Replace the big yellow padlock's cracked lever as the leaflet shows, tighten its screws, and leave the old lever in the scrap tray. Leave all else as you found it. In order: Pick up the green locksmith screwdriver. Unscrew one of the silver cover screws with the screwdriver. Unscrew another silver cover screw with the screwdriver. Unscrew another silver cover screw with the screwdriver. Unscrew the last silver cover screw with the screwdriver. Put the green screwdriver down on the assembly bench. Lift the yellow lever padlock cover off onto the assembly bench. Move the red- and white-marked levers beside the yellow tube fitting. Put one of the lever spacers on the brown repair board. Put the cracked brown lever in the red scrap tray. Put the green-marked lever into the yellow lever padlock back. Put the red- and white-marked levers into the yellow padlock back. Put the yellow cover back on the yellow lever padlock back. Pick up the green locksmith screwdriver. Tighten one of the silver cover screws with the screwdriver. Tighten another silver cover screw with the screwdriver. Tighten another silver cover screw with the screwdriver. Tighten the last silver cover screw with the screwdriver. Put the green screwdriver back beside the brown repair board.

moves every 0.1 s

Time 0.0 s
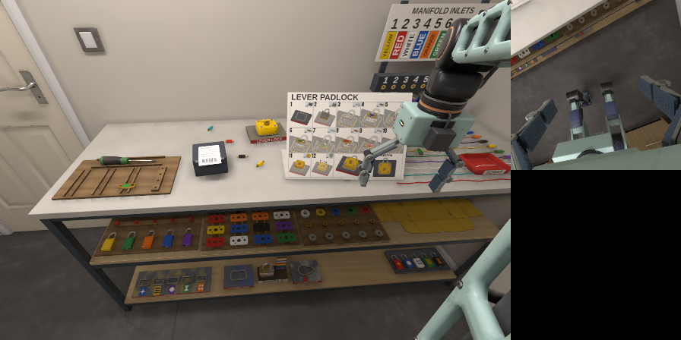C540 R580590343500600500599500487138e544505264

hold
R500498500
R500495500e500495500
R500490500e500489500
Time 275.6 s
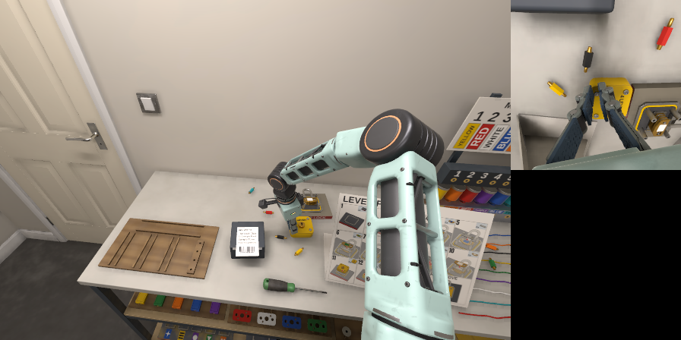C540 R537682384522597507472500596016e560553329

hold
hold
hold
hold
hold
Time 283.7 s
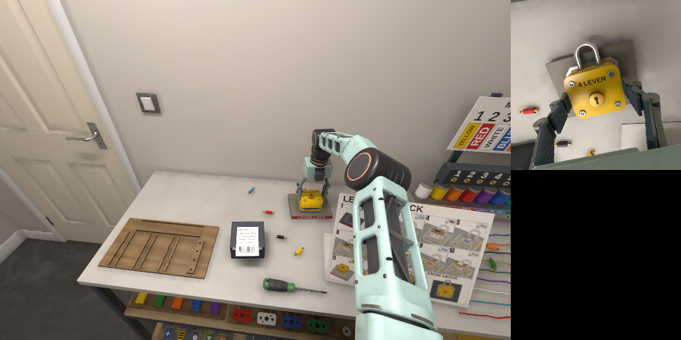C540 R561677420500600500600500501087e561577337

R500508500
R500508499
R500505500
hold
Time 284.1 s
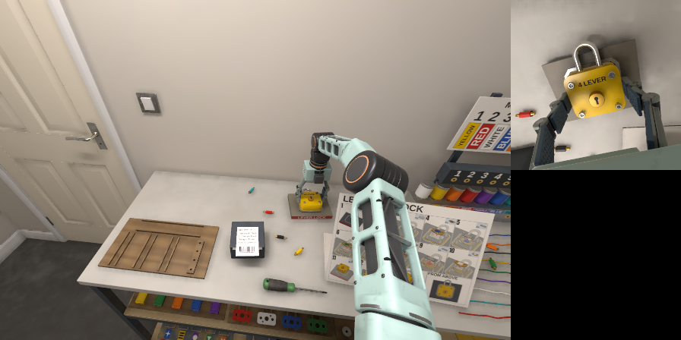C540 R561680420500600499600500501087e561579337

R500499500
hold
hold
R500500500500500500515
hold
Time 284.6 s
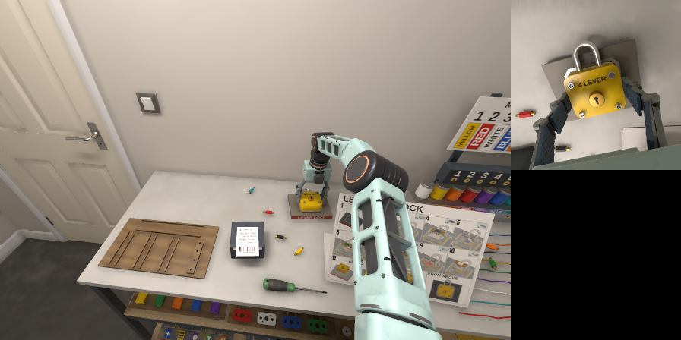C540 R561680419500600500600500501087e561579337

hold
hold
hold
hold
R500489499
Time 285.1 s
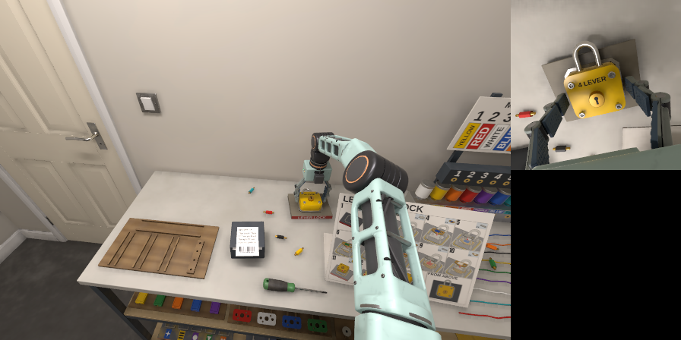C540 R561680420500600500600500501102e561579337

R498477497500501500496
R492470491500506500500
R486471487500511499493
R484479486500516498500
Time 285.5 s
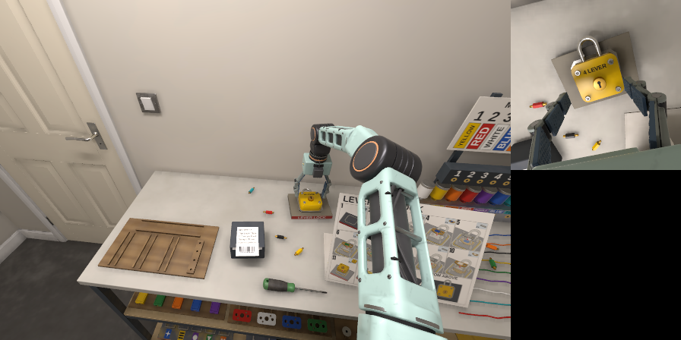C540 R558668416501600500600499492094e561566334

R485489488499518498495e493481495
R488496489499518498500
R489499489500517498495
R487500488500518497500
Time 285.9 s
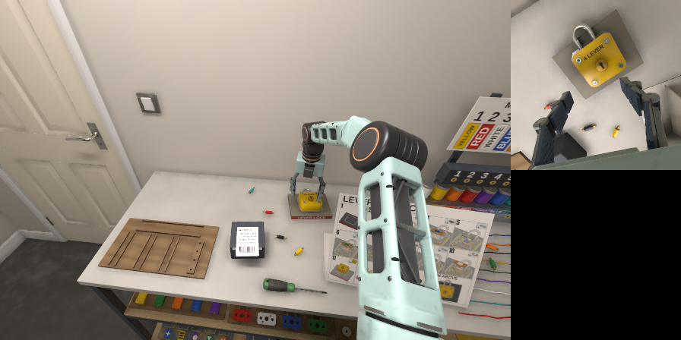C540 R552666412504600499595496469087e557558332

R487499488500518497496
R487500485501518498500
R488500479501518498495
R487499472501518498500
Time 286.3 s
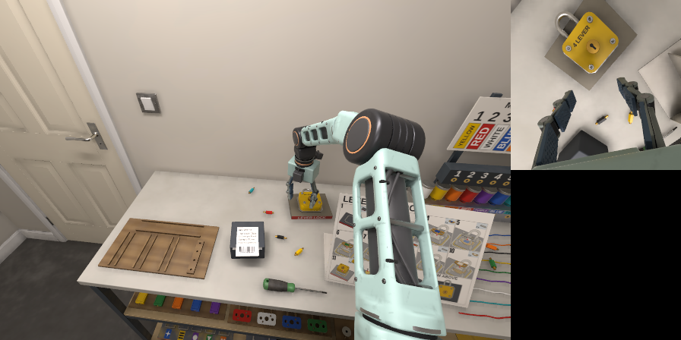C540 R546665404508600499580493441075e552551330

R485500467501518498496
R485500463501518497500
R485500462501518497495e485476485
R485500462501518497500
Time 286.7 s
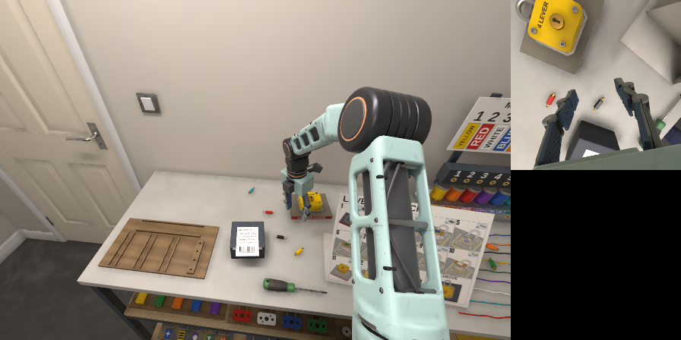C540 R540665389512599499561492421065e545540323

R485500462501518498495
R485499462501518498500
R485499461501518497496
R485500461502518497500
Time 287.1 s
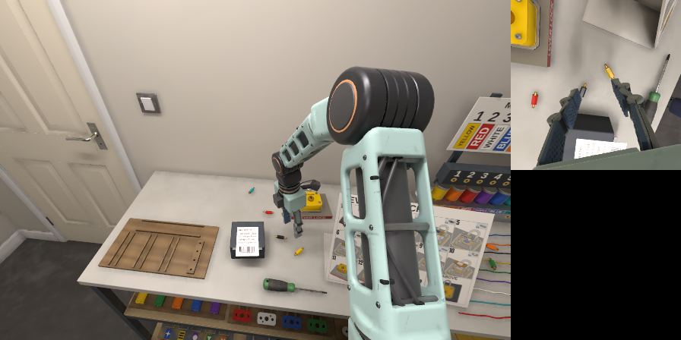C540 R533665372515599498537493407056e536531316

R485500462502517497495
R485500462502518497500
R485501462502518497495
R484502460502518497500e481490483
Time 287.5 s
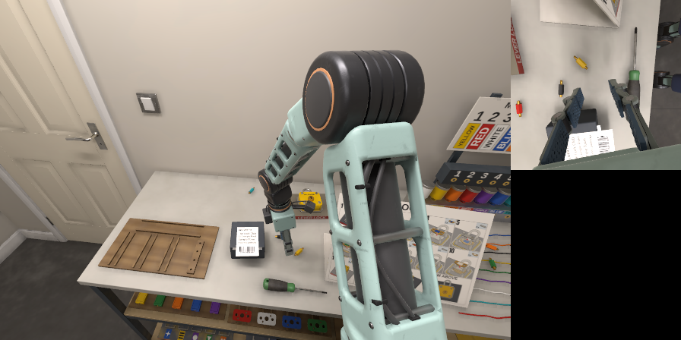C540 R526665356519598498511496401046e526525308

R483504458503517497500e481491483
R482509457502514498500e478494486
R483515459501511499500e476499491
R489520473501507499500e480507501
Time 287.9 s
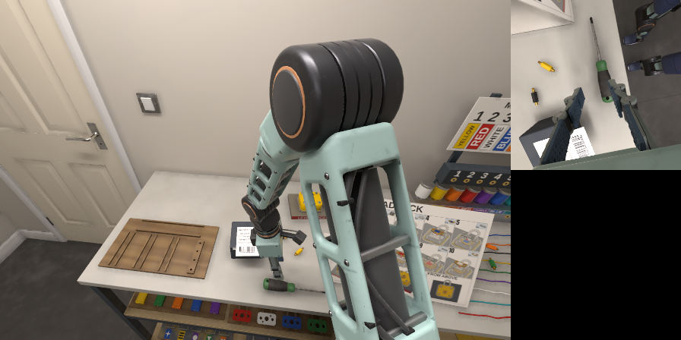C540 R519669338522598498489500401046e517522302

R495522488500502499497
R499514497
R500505500
hold
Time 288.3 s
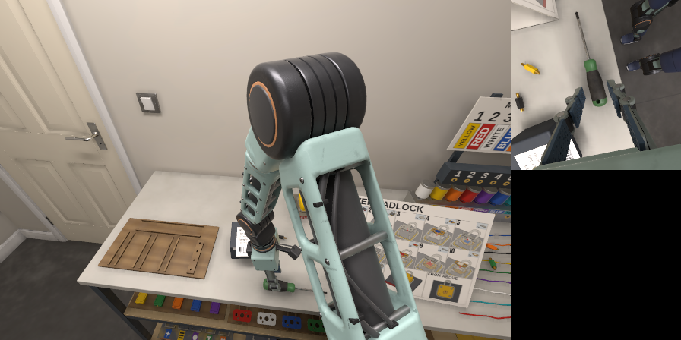C540 R517675334523597497487500401043e513526304

hold
hold
hold
R499507500
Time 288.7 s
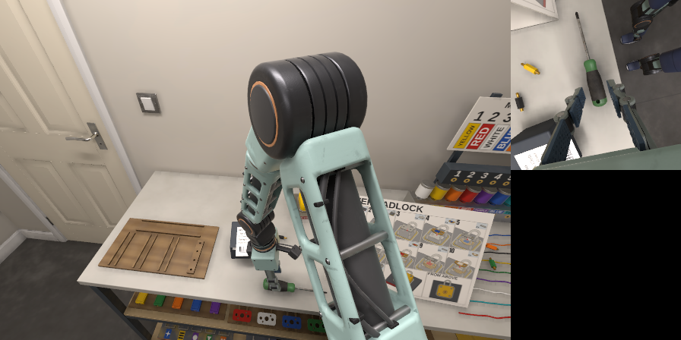C540 R517676334522597497487500401043e513526305

R498514501
R497518502
R497519502
R499517501
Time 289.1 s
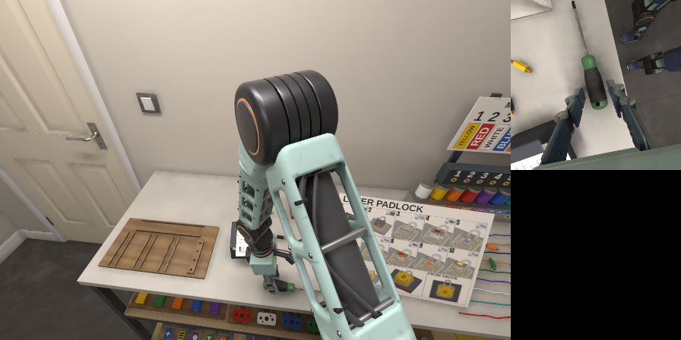C540 R516684335522597497488500401043e509531309

R500514500
R500507500
hold
hold
R500500500
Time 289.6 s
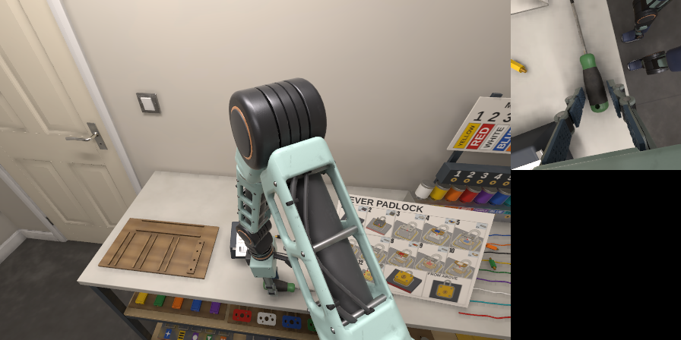C540 R516686335522597497487500401043e507534311

R500500500500500500460
R500500500500500500460
R500500500500500500460
R500500500500500500465
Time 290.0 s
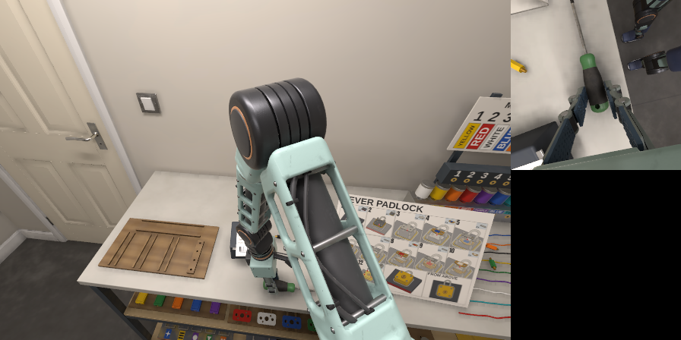C540 R516686335522597497487500401033e507534311

hold
hold
hold
hold
R500487500
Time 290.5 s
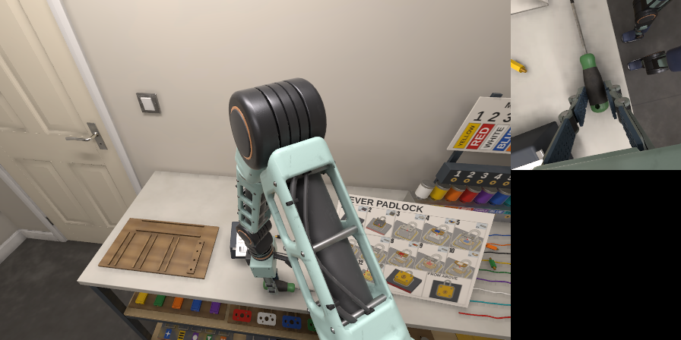C540 R516686335522597497488500401033e507534311

R500473500
R500459500
R500452503500500501500
R498452515500499504500
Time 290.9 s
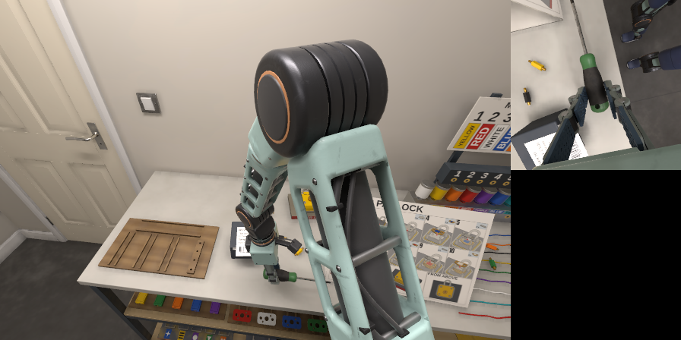C540 R516667336521598498488501401032e515522301

R495458525500498507500
R491467530500498512500
R488474531501497516500
R490479538501497516500e534500507
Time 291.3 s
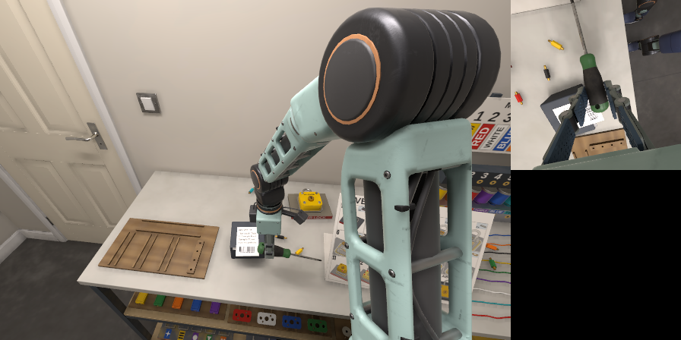C540 R512654349502600500492500400032e528516296

R493482547501498515500
R496485553501498513500
R498487554501498512500
R499487554501498512500
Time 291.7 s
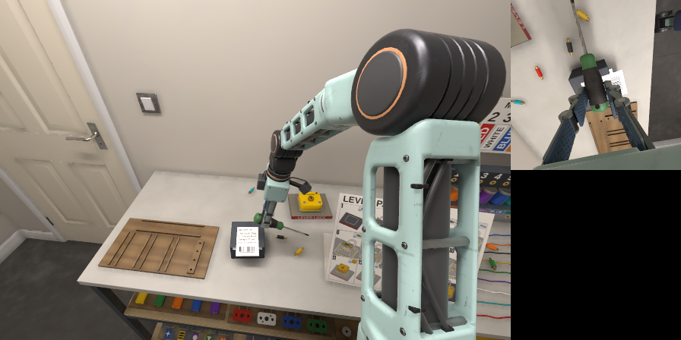C540 R511647372483599500495499400032e540521305

R500488553501498512500
R501488554502498512500
R501489553502499511500
R501489553501499511500e518535529
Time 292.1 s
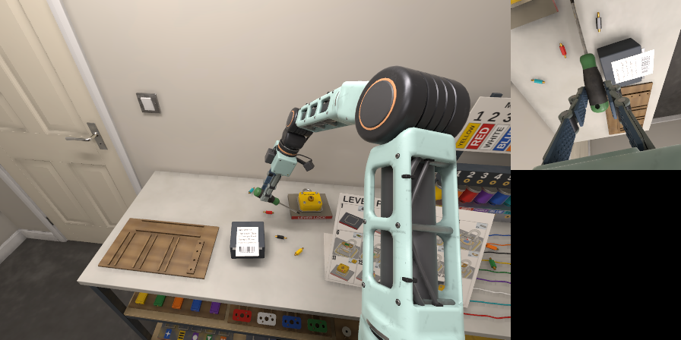C540 R511642395466594500498499400032e548532317

R502490553501498511500e517541531
R502492552501498512500
R502496549501499513500
R503515536501500513500
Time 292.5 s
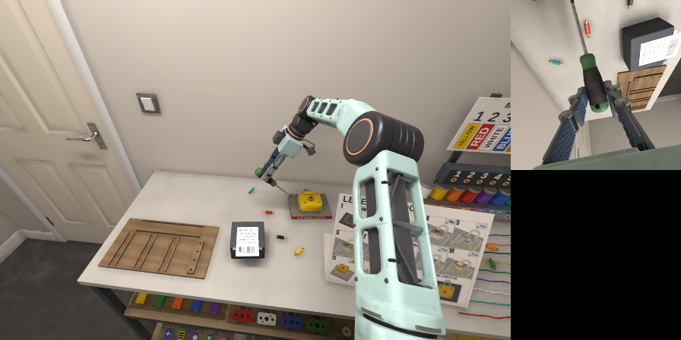C540 R512640416450587499501499400032e553554331

R504535518501500512500
R507539507501501510500
R511531502501501507500
R516515501501500499500
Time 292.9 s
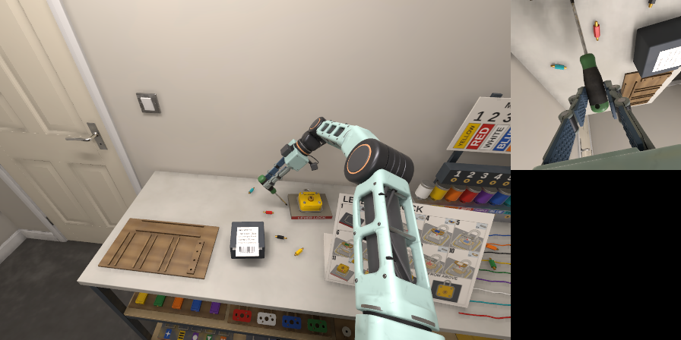C540 R516655419439579499501500400032e559571336

R520499500501500491500
R520489500500500485500
R520488499500500481500
R520490500500500480500
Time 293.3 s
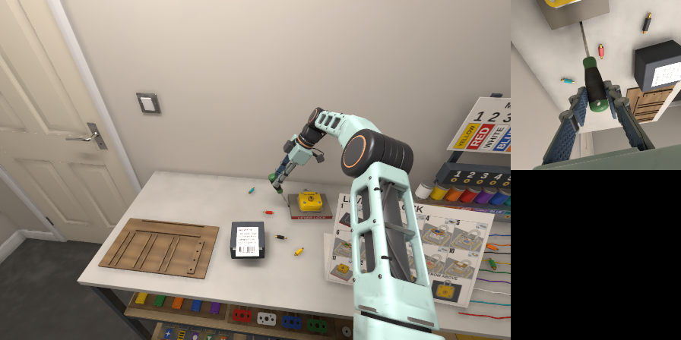C540 R525651419458591500501500400031e556564335

R522491500500500480500
R523493500500500479500
R522495500500500479500
R521496500500500479500
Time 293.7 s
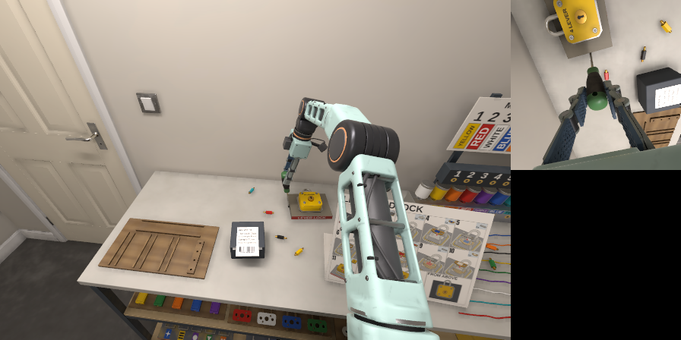C540 R533648419481598500501500400032e547558334

R521497501500500480500
R513490501501500487500
R504480500501500494500
R499468499
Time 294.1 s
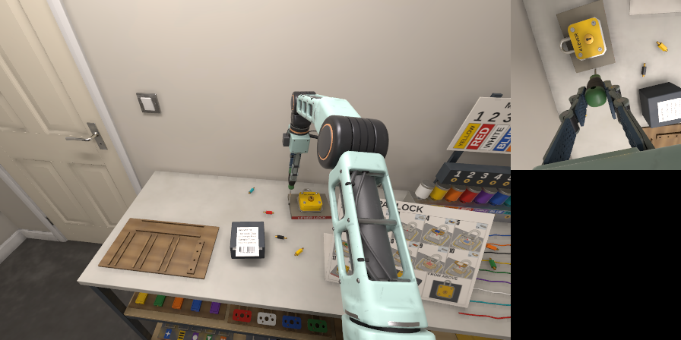C540 R539642419500600501500501400031e541555333

R499462499499499498500
R506467499499495499500
R518477499500490500500
R528489498500487501500
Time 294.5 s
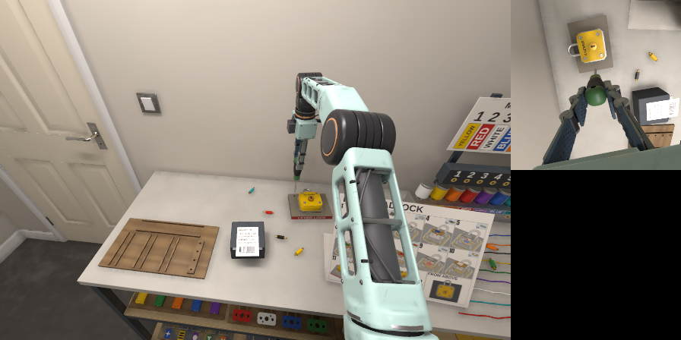C540 R544629419502600501511500401031e542552331

R532496497499485501500
R529500498499486500500
R525500499500486500500
R515500499500475500500
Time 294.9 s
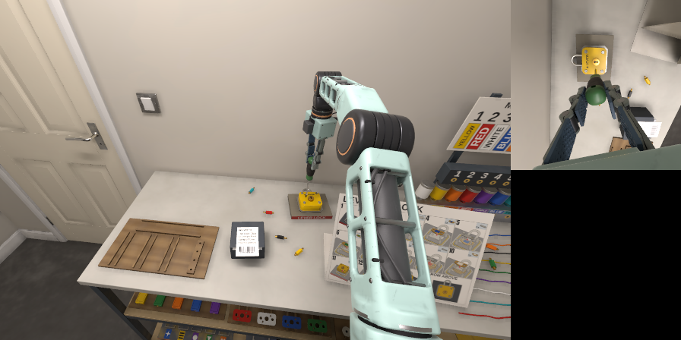C540 R555629418501600500534500406031e549552330

R505500499500460500500e513502499
R499500500500453500500e511502499
R500500500500452501500
R500500500500452501500
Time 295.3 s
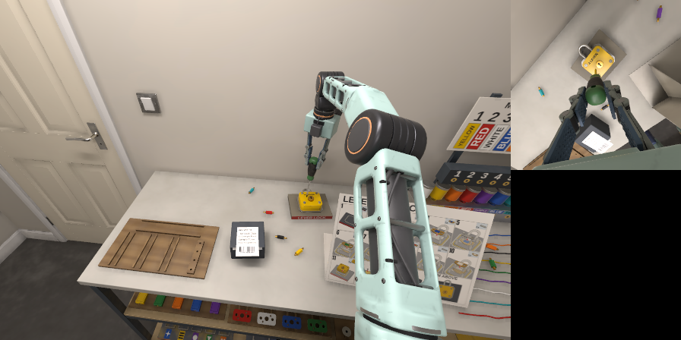C540 R556629418500600500586500449031e553552330

R500500500500451500500
R500499499500451500500
R500499499500452500500
R500500500500451500500
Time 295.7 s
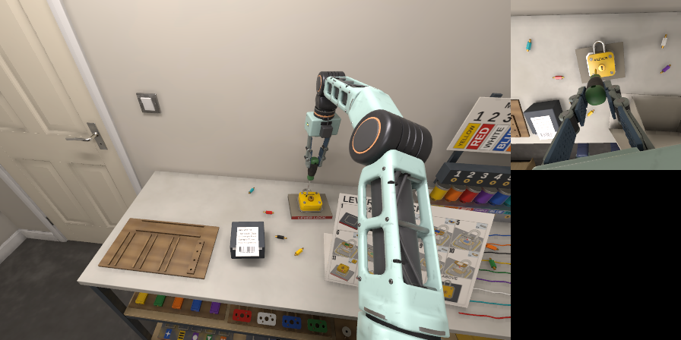C540 R556629418500600500598500521031e555553330

R500500500500451500500
R500500500500452500500
R500500500500452500500
R500500500501451500500
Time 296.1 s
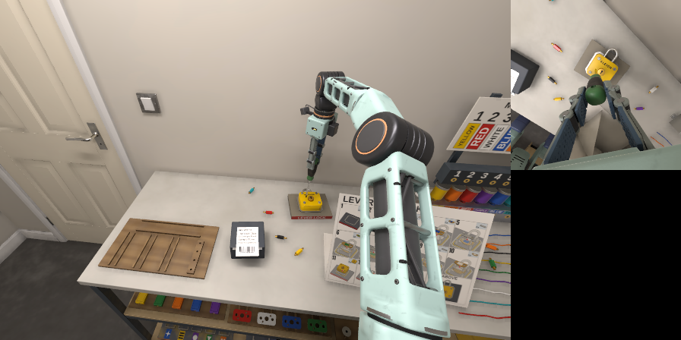C540 R556629418500600499559500581031e557554330

R500500500501454500500
R500499500500470500500
R500499500500488500500
R499500500
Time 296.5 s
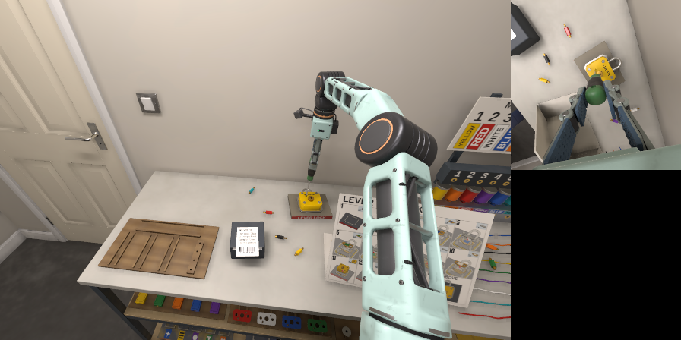C540 R556629418500600500525500597031e559555330

hold
R500499499
R497494491
R493488483
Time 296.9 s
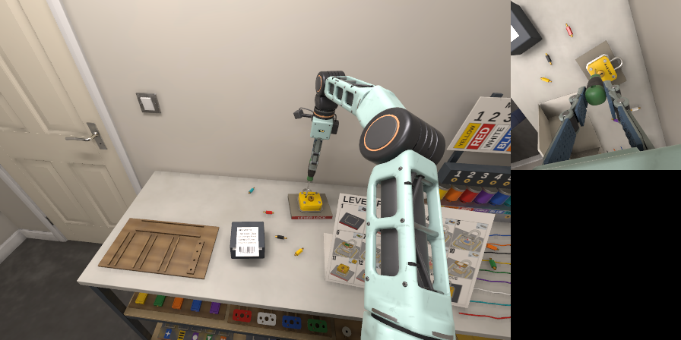C540 R555628416500600500526500597031e559552328

R494490485
R498496494
hold
hold
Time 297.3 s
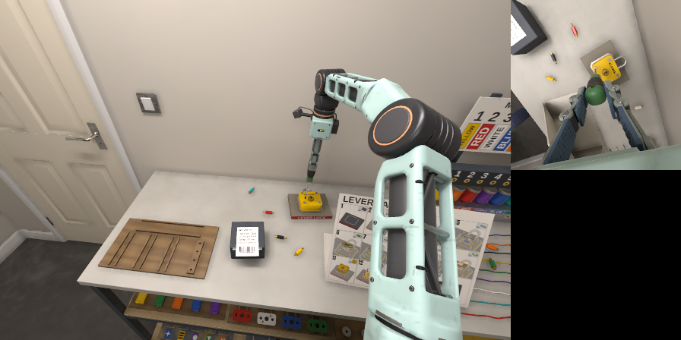C540 R554626413500600500526500597031e560547325

R499499500500478500500
R499500500500457500500
R500501500500449500500
R501500500501450500500e510505500
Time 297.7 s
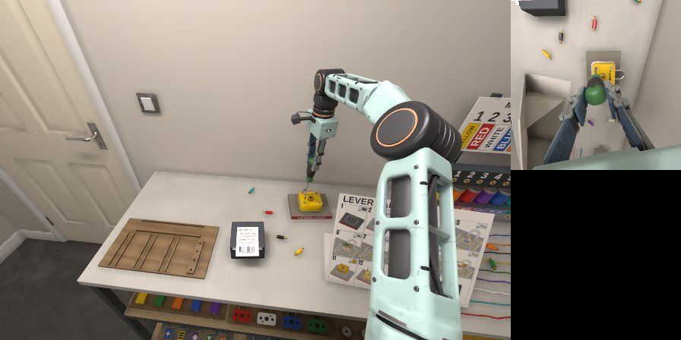C540 R554626413500600500466500594031e562548326

R501499500501450500500
R500501500500451500500
R499507501500462500500
R499514502500476500500
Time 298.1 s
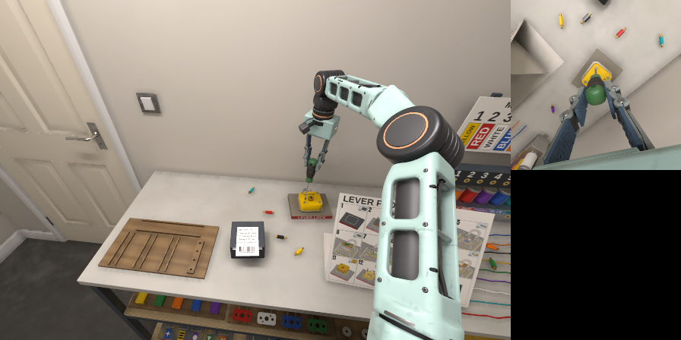C540 R554628413500600500417500556031e565551326

R499515501500489500500
R500513500501498500500
R500507499501507500500
R500505499500517500500
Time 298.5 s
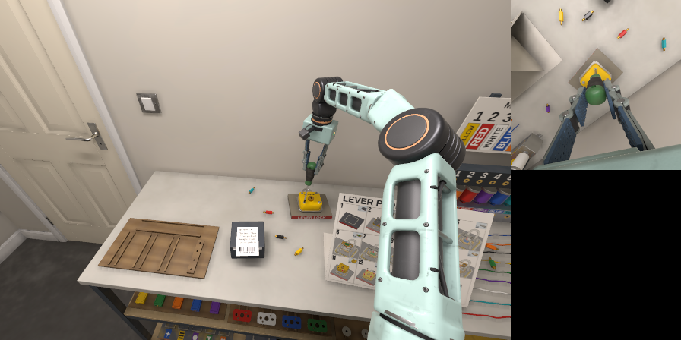C539 R553631413500600501418500557031e566551327

R499505500499533500500
R499505500499548500500
R499505500499554501500e495498501
R500505500499555501500e496499501
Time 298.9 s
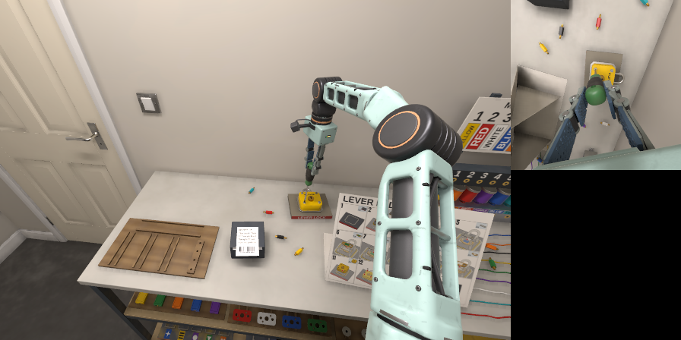C540 R554631413501600500474500596031e563550326

R499505500499555501500
R499505500499555501500
R498505500500555500500
R499505500500552500500
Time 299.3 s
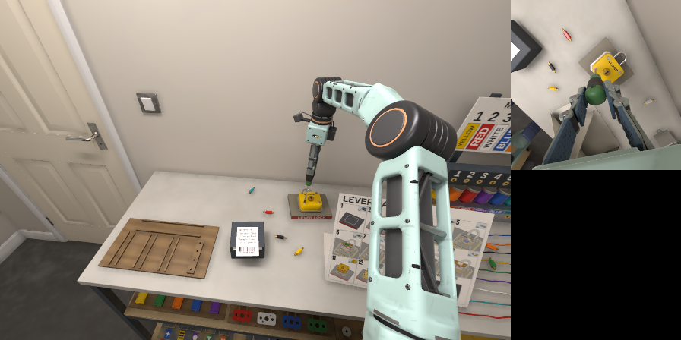C540 R553631413501600500552500586031e560548327

R499505501500532501500
R500505501500513501500
R499505501
hold
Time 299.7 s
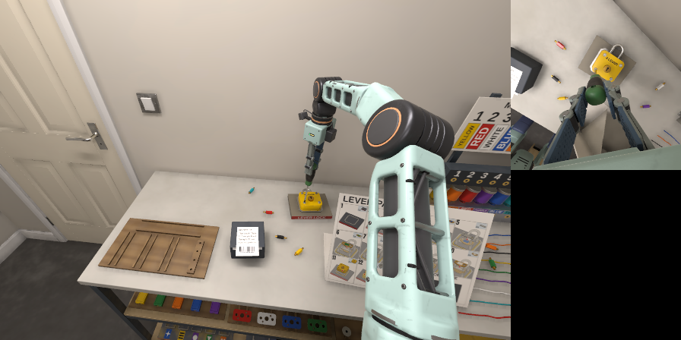C540 R553631413500600500567500574031e558548327

R499505501500502500500
R499504501500508500500
R499503501500517501500
R500502501500532501500
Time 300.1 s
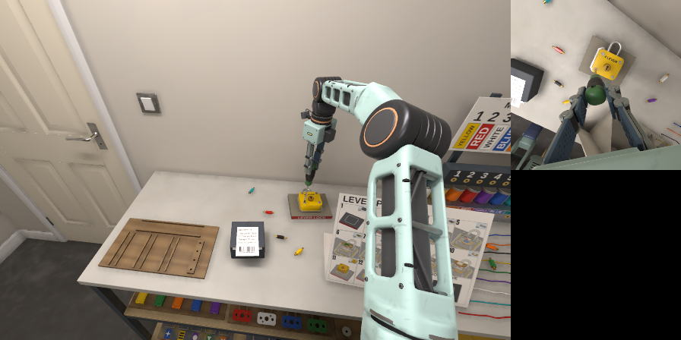C540 R553631413501600500576500565031e557548327

R500502500500544501500
R499502500500550500500
R498502501500552500500
R499502501500552500500e494498500
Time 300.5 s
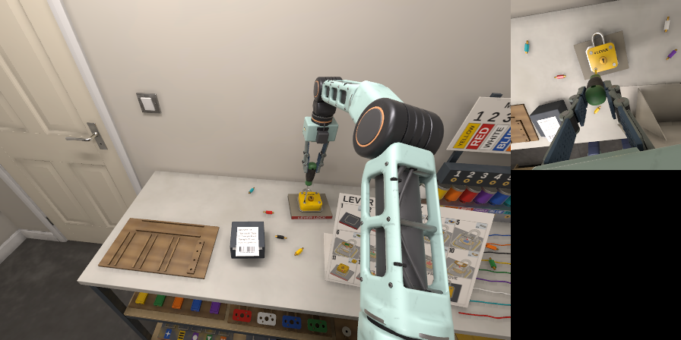C540 R553631413500600499600500500031e554546327

R499502501500551500500
R500502500501551500500
R500502501501551500500
R500502501500551500500
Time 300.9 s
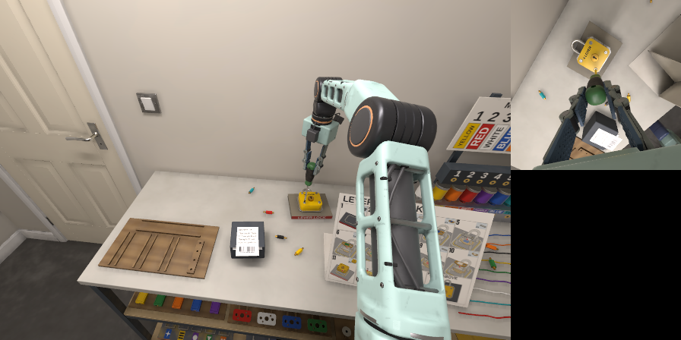C540 R553631413499600500565500424031e551545327

R500502501500551500500
R500502501500550500500
R500502501500551499500
R500502501500551499500
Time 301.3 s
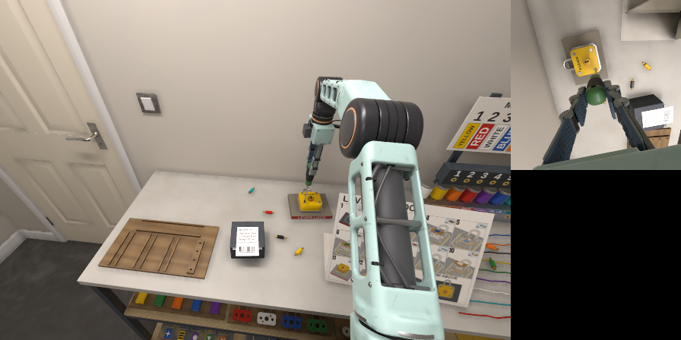C540 R553631413499600500495500400031e547545327

R500502500500550499500
R500502500500551500500
R500502500500551500500e493498500
R500502500500551499500
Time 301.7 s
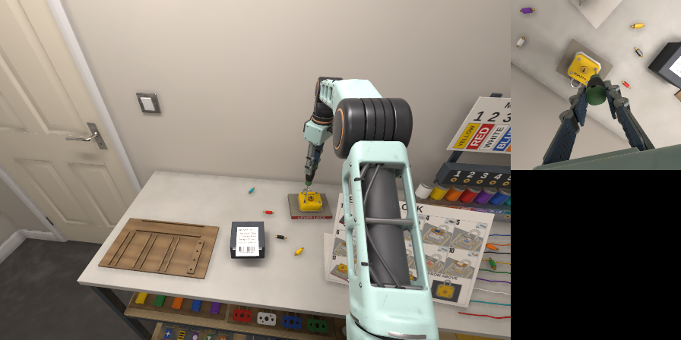C540 R553631413499600500434500425031e543544327

R500502500500546499500
R500501501
R500498501500502500500
R501489500500495500500
